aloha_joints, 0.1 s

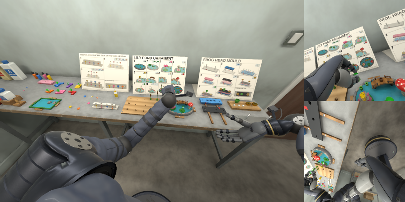R joints 54 29 -40 76 100 -93 117, 556 -61 129, -21 98 -4, -9 -6 -99, 96, tips 15 -12 123, 21 106 124, 4 106 125, -13 107 122, -28 104 102. L joints 26 13 -16 108 -22 -77 58, 647 249 106, 54 2 -84, -66 -61 -44, 1, tips 15 -35 124, 16 -59 126, 7 -44 69, -10 -41 61, -21 -40 55. Torso joints 629. Base. Head 35 42. Camera 119 48 547, 61 43 -67, 57 -82 0
[0.445, 0.225, -0.285, 1.878, -0.381, -1.339, 1.016, 0.01, 0.015, -0.035, 0.124, 0.016, -0.059, 0.126, 0.007, -0.044, 0.069, -0.010, -0.041, 0.061, -0.021, -0.040, 0.055, 0.934, 0.498, -0.704, 1.324, 1.748, -1.618, 2.040, 1.00, 0.015, -0.012, 0.123, 0.021, 0.106, 0.124, 0.004, 0.106, 0.125, -0.013, 0.107, 0.122, -0.028, 0.104, 0.102, 0.629, 0.000, 0.000, 0.000, 0.611, 0.734]

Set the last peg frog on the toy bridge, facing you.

[0.488, 0.229, -0.312, 1.820, -0.271, -1.242, 0.951, 0.00, 0.016, -0.042, 0.123, 0.017, -0.053, 0.124, 0.006, -0.044, 0.069, -0.010, -0.042, 0.061, -0.021, -0.040, 0.055, 0.934, 0.498, -0.704, 1.323, 1.748, -1.618, 2.040, 1.00, 0.015, -0.012, 0.123, 0.021, 0.106, 0.124, 0.004, 0.106, 0.125, -0.013, 0.107, 0.122, -0.028, 0.104, 0.102, 0.629, 0.000, 0.000, 0.000, 0.611, 0.734]
